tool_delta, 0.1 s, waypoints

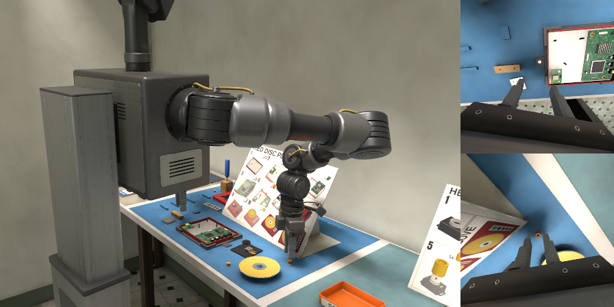R 180 585 1105, 0 100 0, 14 0 -99, 24. L -172 543 1367, 1 100 0, 35 0 -94, 52. Base. Camera 622, 0 25 97, 100 -1 0

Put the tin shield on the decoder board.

R500500500 L471465514501500460500 B500500500
